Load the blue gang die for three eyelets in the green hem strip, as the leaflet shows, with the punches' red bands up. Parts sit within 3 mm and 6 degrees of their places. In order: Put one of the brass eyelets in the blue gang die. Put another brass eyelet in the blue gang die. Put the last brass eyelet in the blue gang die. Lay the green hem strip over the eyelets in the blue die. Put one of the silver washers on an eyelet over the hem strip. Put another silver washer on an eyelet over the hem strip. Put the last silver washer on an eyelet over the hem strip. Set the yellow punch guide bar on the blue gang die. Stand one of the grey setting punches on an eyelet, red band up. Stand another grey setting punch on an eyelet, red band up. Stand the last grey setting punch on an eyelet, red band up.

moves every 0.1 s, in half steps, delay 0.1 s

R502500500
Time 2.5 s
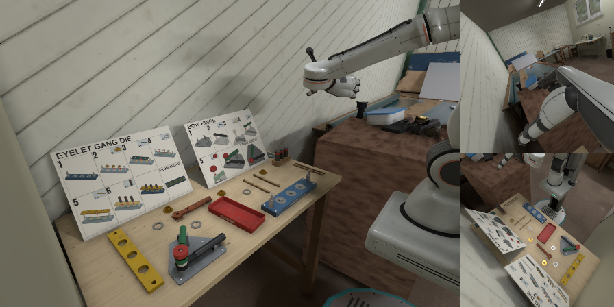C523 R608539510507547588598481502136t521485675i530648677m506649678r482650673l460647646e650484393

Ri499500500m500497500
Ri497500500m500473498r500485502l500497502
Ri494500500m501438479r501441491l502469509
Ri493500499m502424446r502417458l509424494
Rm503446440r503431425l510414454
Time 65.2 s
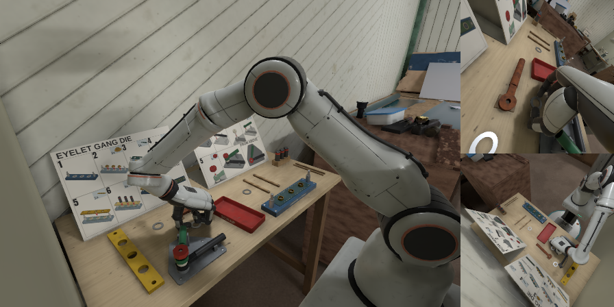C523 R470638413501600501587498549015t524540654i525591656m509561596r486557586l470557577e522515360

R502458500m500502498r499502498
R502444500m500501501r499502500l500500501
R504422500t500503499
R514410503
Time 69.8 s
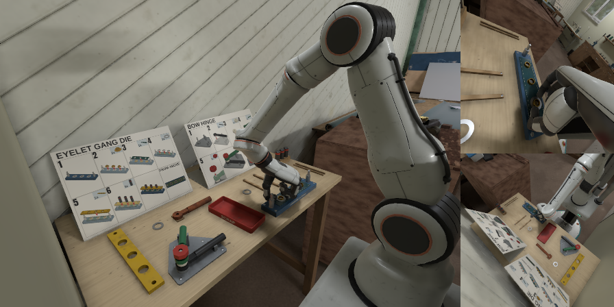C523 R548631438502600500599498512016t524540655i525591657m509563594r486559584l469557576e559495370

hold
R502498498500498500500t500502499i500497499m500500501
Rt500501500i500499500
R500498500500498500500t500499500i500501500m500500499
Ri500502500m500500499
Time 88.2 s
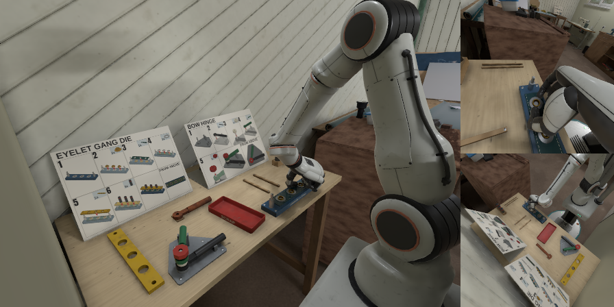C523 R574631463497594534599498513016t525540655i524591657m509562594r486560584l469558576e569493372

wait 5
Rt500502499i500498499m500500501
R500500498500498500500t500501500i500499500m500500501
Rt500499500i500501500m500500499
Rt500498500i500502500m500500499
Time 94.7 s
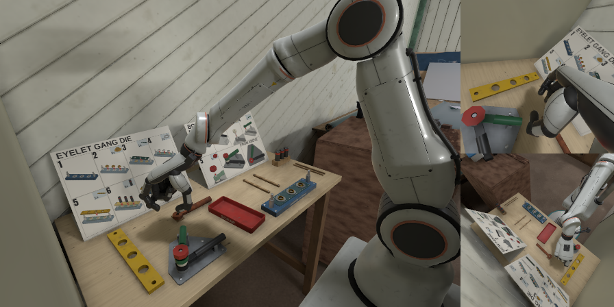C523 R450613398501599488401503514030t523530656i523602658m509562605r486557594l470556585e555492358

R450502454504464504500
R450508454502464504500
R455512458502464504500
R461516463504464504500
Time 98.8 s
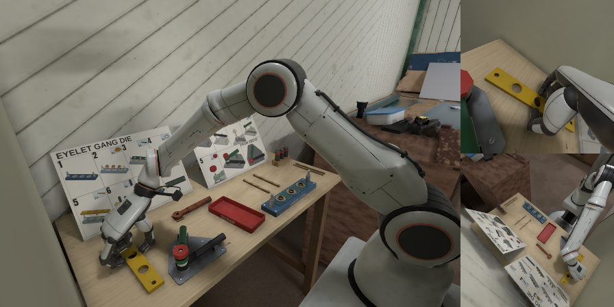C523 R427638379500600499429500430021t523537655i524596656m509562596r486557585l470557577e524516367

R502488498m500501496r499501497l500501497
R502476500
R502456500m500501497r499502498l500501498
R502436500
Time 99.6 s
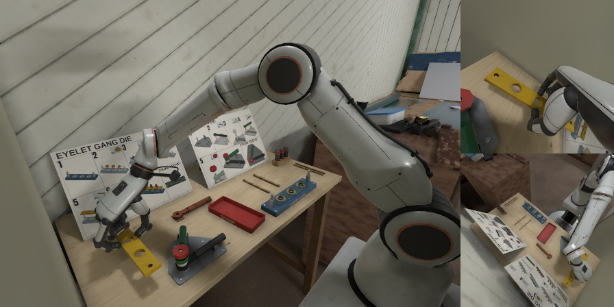C523 R427620379499600500429499430022t523537655i524597656m509563589r486560580l469559573e530509364

R553450542498520498500
R568480556498530498500
R581494565500536498500
R587496563500536500500
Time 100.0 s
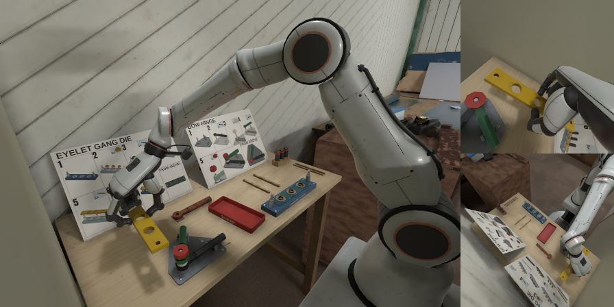C523 R437609387499600499419499441022t523537655i524597656m509564589r486561579l469559572e541500363

R587496561500536500500
R589496563500536498500
R590496559502534498500
R590498557502534498500
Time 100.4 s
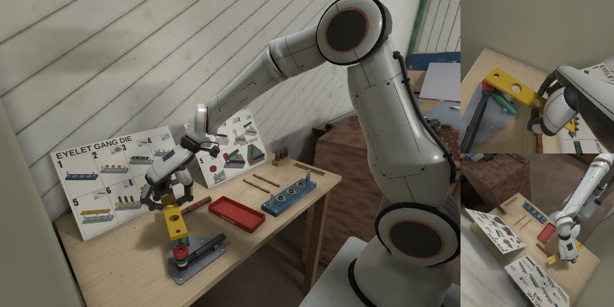C523 R456609401499600499406498466022t523537655i524597656m509564589r486561579l469559572e555493361

R592496557502536498500
R592496555500536498500
R594496554500534498500
R596498552502532496500
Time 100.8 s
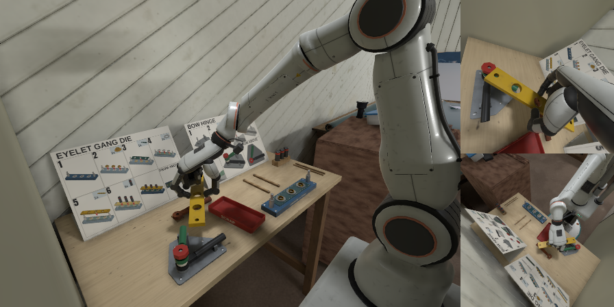C523 R475609413498600499400498493022t523537655i524597656m509564589r486561579l469559572e567488357

R596496550502530496500
R594498550500530496500
R596498550500530498500
R599498548502528498500
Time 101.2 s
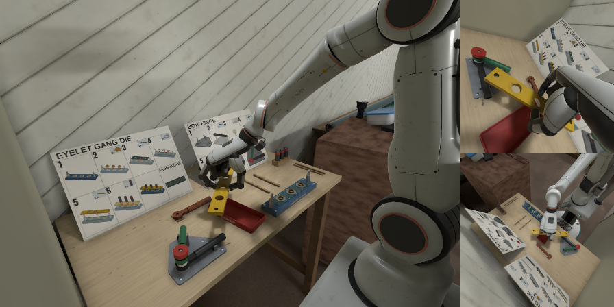C523 R496609425499600499401499517022t523537655i524597656m509564589r486561579l469559572e575486353

R599496546502528496500
R599496544500528496500
R597498542500528496500
R599498540500528496500
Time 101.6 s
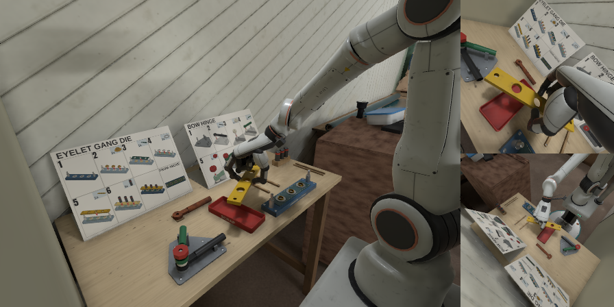C523 R517609435498600500407498538022t523537655i524597656m509564589r486561579l469559572e581485349

R599498538500528496500
R601498538500528496500
R601498538502528496500
R601498538502528496500
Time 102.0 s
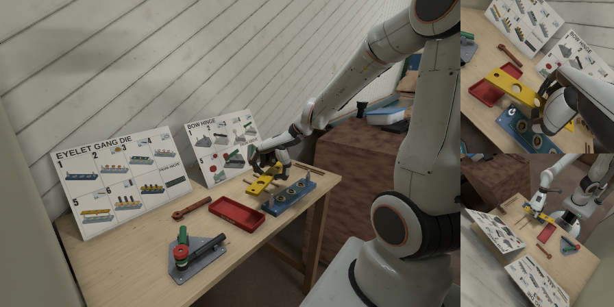C523 R538609443498600499418499557022t523537655i524597656m509564589r486561579l469559572e584484346

R594506534500526496500
R580514528500522496500
R549526516500514496500
R516530505t502511496
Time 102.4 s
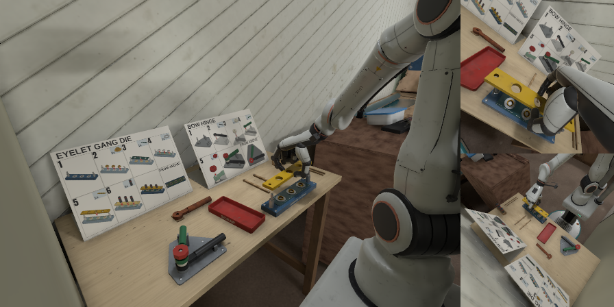C523 R558611450499600500431499572022t523537655i524597656m509564589r486561579l469559572e585485347

R500520500
hold
hold
hold
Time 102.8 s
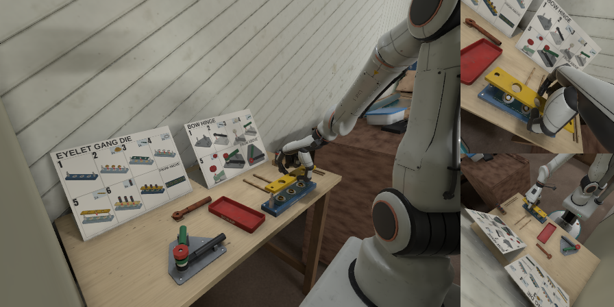C523 R561615451500600500432500573022t524537655i524597656m509564589r486561579l469559572e585485351

R500498498
hold
R500502500
R500510500502498502500
R500516500504498502500
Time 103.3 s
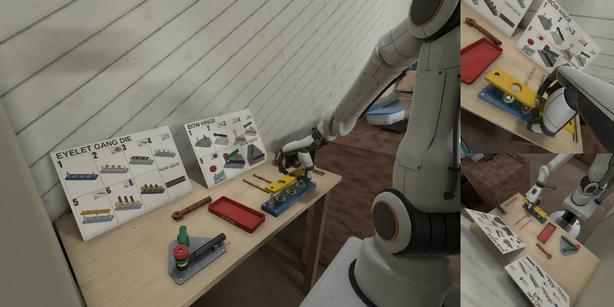C523 R561616451500600500432500573022t524537655i524597656m509564589r486561579l469559572e585485351

R502518498
R502518498
R502520498
R500520498
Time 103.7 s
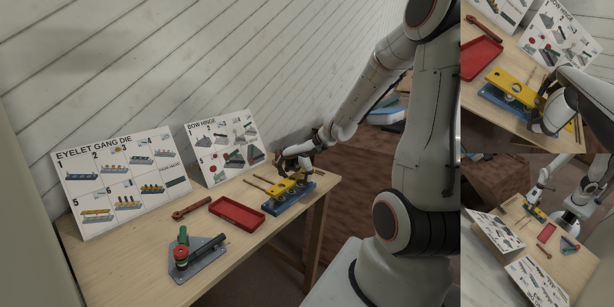C523 R561620451499600502431498573022t524537655i524597656m509564589r486561579l469559572e586486354

R500516498
R500512498
hold
hold
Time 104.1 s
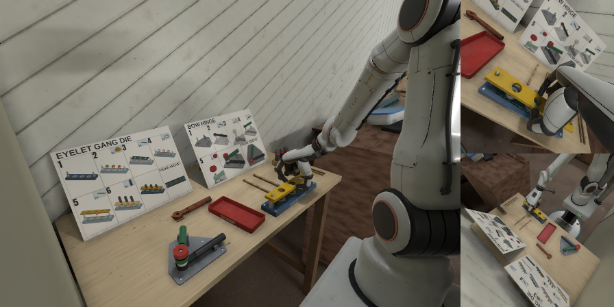C523 R561624451499600502431498573022t524537655i524597656m509564589r486561579l469559572e586486357

R500502500t501508498i501492497
Rt500503499i500497499
Rt500499500i500501500
Rt500499500
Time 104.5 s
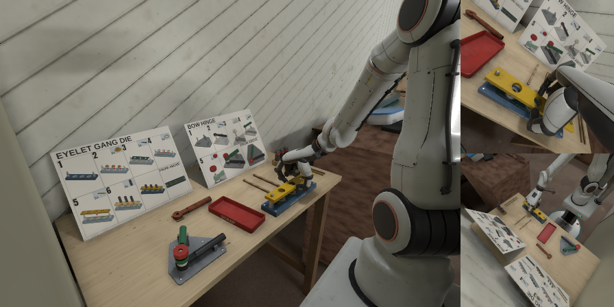C523 R561624451499600502431498573023t524536655i524597656m509564589r486561579l469559572e586486358

Rt500498500i500502500
R500498498t500498500i500502500
R500484500t499496502i499504502
R500468506502498500500t500504500i500497500m500498517r500496515l501496512
R502462528504494496500i500495500
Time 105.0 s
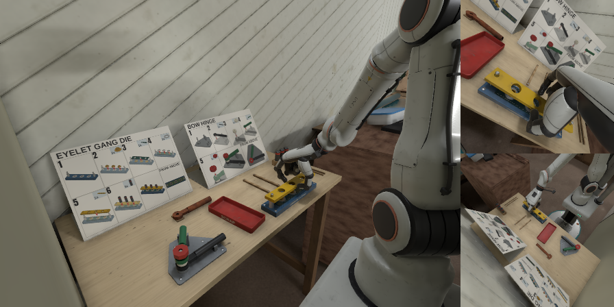C523 R561622451499600502431498573029t524532656i524601657m509564589r486561580l469559573e586486357

R504466554507490493500i500497499r500498511
R506472579507488493500t500500499i500499499
R507480593507488493500t500503498i500496498m500500499r500500499l500501499
R508486595506488494500t500500501i500498500m499500500r500500501l500501500
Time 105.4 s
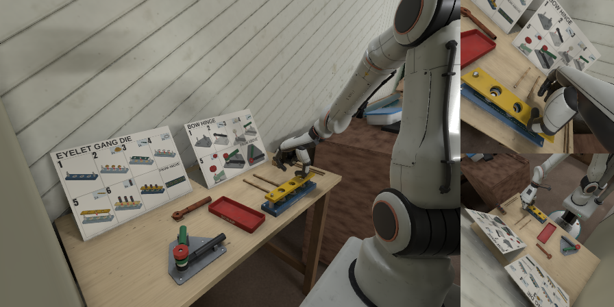C523 R562616465504600507426498567021t524537654i524596656m509562605r486557594l470555584e586487360

R508488599509488493500t500501500i500498500r499500500
R508488597511486493500t501505499i501495499m500500496r500501497l501500498
R506488595513486493500t500501500i500499500m500500501r500500499l501500500
R508488597513488493500t500499501i500501501r500500501l501500501
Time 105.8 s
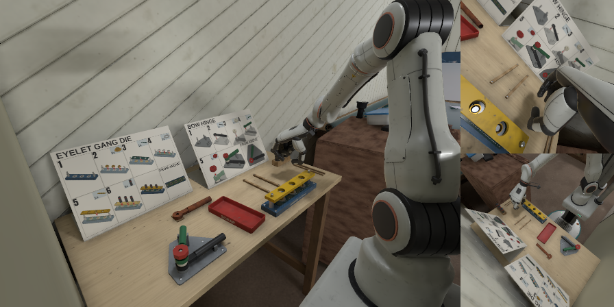C523 R564614487508599512419499559014t524541653i525592655m509562603r486557592l470556583e586492375

R508488595512488495500
R508488597512488495500r500500501l500500501
R508488595512488495500
R507490593510490497500
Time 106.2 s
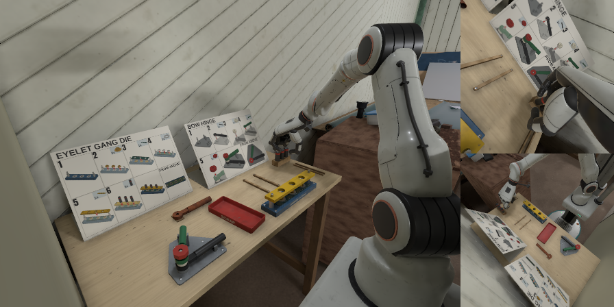C523 R566612509512597520414500551018t524539655i524594657m509562606r486557594l470556584e587501389

R509492593510490497500
R509500585512490495500
R506510575512490495500
R502518548512490497500
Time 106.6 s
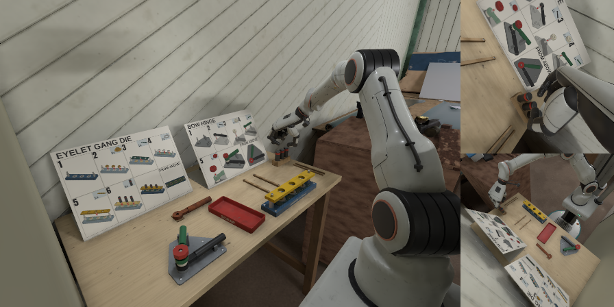C523 R568612529513596526410500544018t524539655i524594657m509562606r486557594l470556585e587513402

R502520524510490497500
R501512508
hold
hold
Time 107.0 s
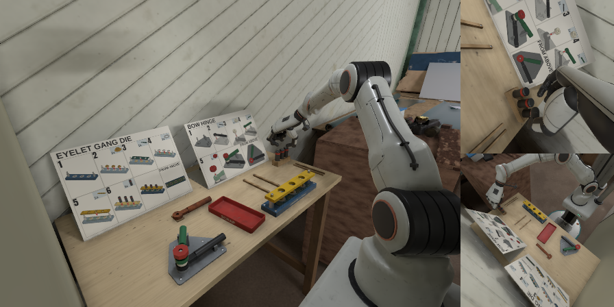C523 R568616535514594531408500539018t524539655i524594657m509562606r486557594l470556585e588520408

R498496496502500500500
hold
R500498498
R500510498
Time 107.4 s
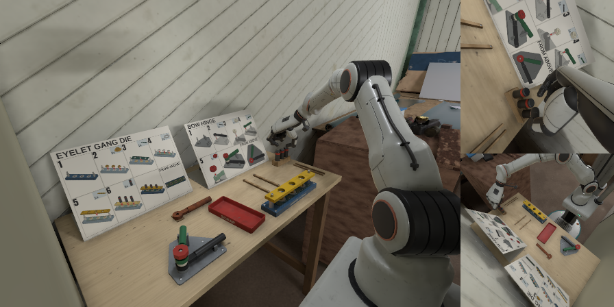C523 R568616535514594532408500539018t524539655i524594657m509562606r486557594l470556585e588519408

R500522496500498500500
R498526496
R500522496
R500522496
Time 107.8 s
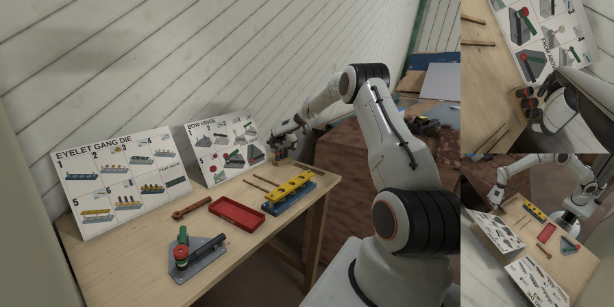C523 R568620535513594532408500538018t524539655i524594657m509562606r486557594l470556585e588521409

R500520498t500504500i500497500
R500512498t501509500i501491500
R498500496502502500500t500502499i500499499
Rt500503498i500497498m500500498r500500498l500500498
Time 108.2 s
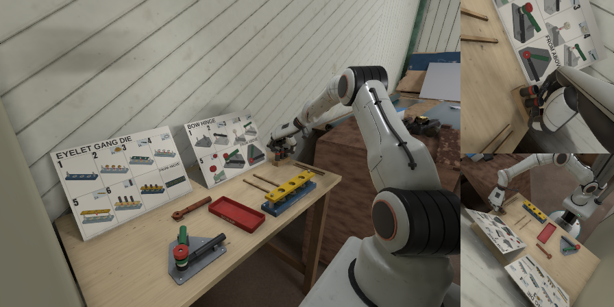C523 R568624535513594532408500538010t525544655i525589657m509562606r486557594l470556585e588523410

Rt501505497i501495497m500499495r500500496l501500496
Rt501509497i501491497r500500496l501501496
Rm500500495r500500496l501501496
Rt500506499i500495499m500500495r500500496l501501496
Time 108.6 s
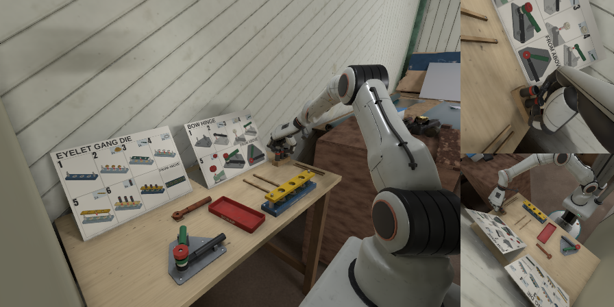C523 R568624534514594532408500539007t525546653i525588655m509561601r486557590l470556581e588522410

Rt500503500i500498500r500501496
Rm500500496r500501496l500501497
R500498498m500500496r500501496l500501497
Rm500500496r500501496l500501497
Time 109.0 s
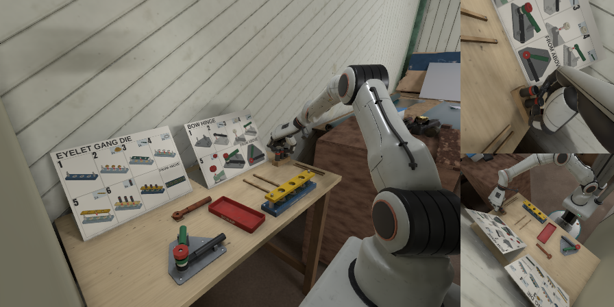C523 R568624534514594532408500539008t524546654i525588656m509561595r486558585l470558576e588522410

Rt501504499i501495499m500501496r499501496l500501497
hold
Rm500502498r499502498l500501498
R500494498t500506498i500495498m500502498
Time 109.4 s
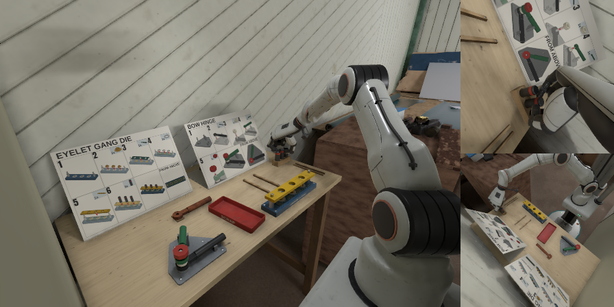C523 R568624534513594532408500539008t525546654i525588656m509562591r486559580l469559573e588522410

R500486498i501494497r500502499
R500470498i501495498r500502499
R500450496t500505498
R500430496t501506497i501495497
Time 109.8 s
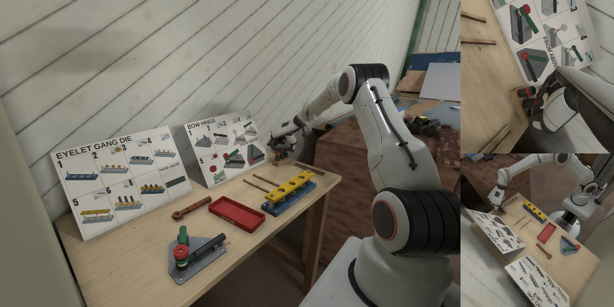C523 R568620535514594533408500539009t524546655i525588657m509564589r486561579l469559572e588521409

R500414496t501507497i501493497
R501408482t501508497
R503420456t500509496i501492496
R506446430500500500500t501510496i502491496
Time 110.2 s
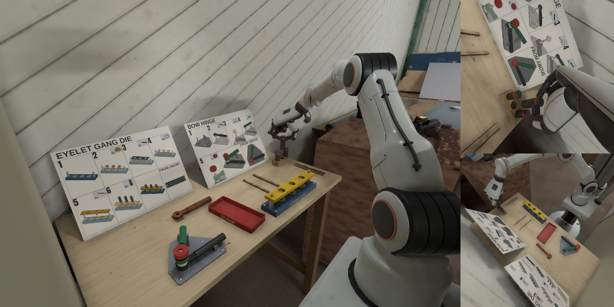C523 R568603532514593533408500539008t525546654i525588656m509564589r486561579l469559572e588515404

R507476410
R508494398500500500500t501510496i502490495
R508500394
R508498394500500502500
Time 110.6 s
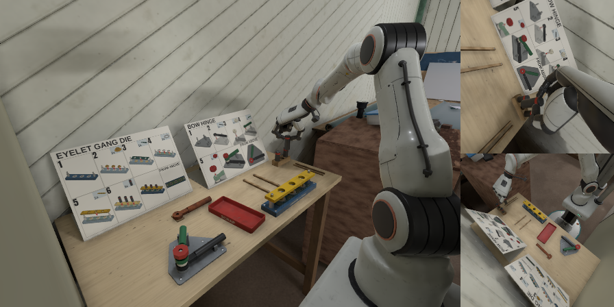C523 R570599513513593535408499539008t525547654i525588656m509564589r486561579l469559572e588501388

R508500394
R509500392498500500500
R508500396498500500500
R508500396498500500500
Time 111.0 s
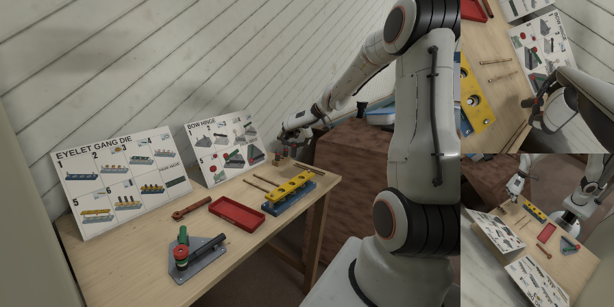C523 R572599491513592536408497539008t525547654i525587656m509564589r486561579l469559572e588490370

R510500396498500500500
R508504400498500500500
R507514414
R505524440498498500500
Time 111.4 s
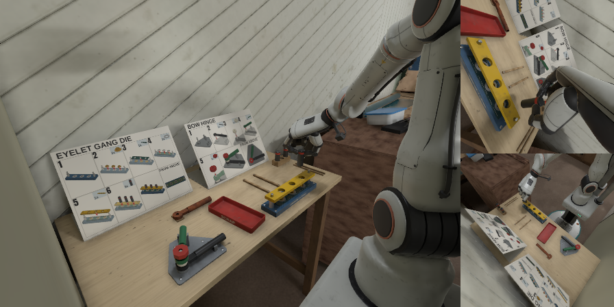C523 R573599469512592538408496539008t525547654i525587656m509564589r486561579l469559572e587485351

R504532470
R500528494
R500514500
hold
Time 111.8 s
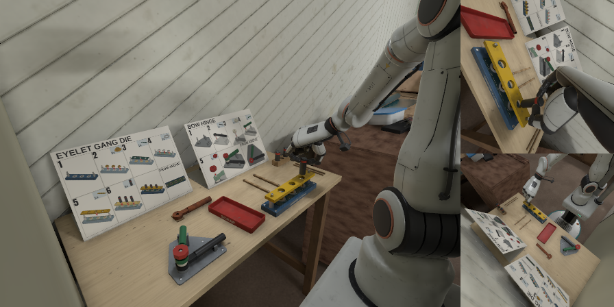C523 R574605464512592537408496538008t525547654i525587656m509564589r486561579l469559572e587485348

hold
hold
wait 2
R498500498
R496500498
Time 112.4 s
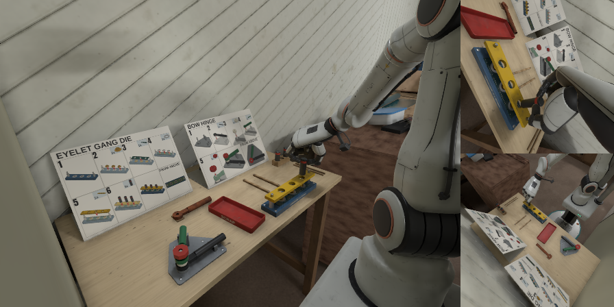C523 R574605464512592537408497538008t525547654i525587656m509564589r486561579l469559572e587485349

R498498498
hold
hold
R500508500496500502500
R500518500494502502500
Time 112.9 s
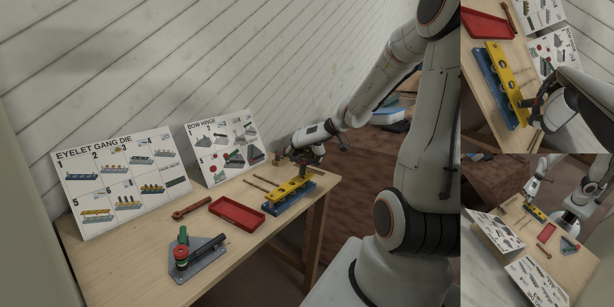C523 R574605464512592537408497538008t525547654i525587656m509564589r486561579l469559572e587485349

R500524500
R500524500
R500524498
R500524498
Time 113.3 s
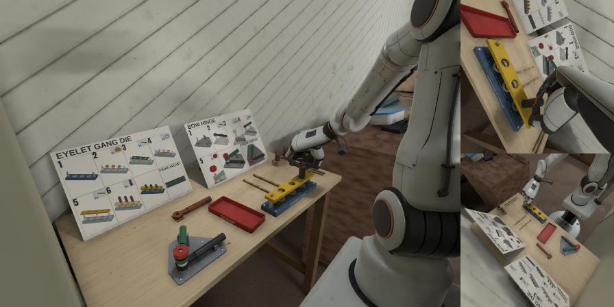C523 R573611464512593534408497539008t525547654i525587656m509564589r486561579l469559572e587485353

R500524498
R500520498
R500512498
R500502498
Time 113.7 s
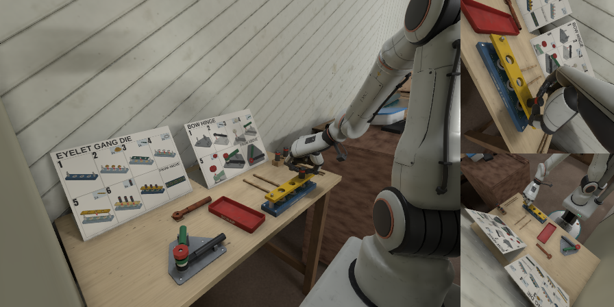C523 R574616464512593534408497539008t525547654i525587656m509564589r486561579l469559572e588486357

hold
hold
R500498498500498500500t501505498i501495498
R500498498500496500500t500500499i500499500
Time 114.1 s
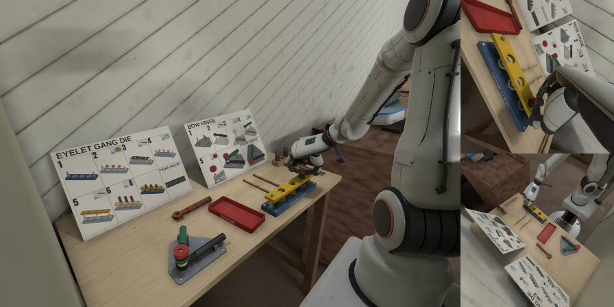C523 R574617464512593534408497539008t525547654i525587656m509564589r486561579l469559572e588486358

Rt500499500i500501500
Rt500499500i500502500
Rt500498500
R500496500t500501500i500499500
R498482500500502500500t499495500i499504500m500499502r500499501l500499501
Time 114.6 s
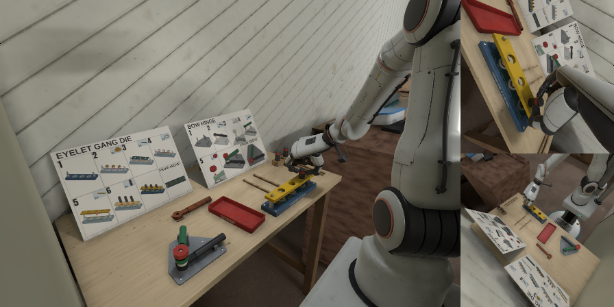C523 R574617464511593534407497538011t525544654i525590656m509564589r486561579l469559572e588486358

R500466502m500499508r500498506l501498505
R500450520500502500500t499495500i499504500m500499508r500498505l501496506
R500446546t500498500m500500509r500498509l501498507
R500464576m500500508r500500505l500499504
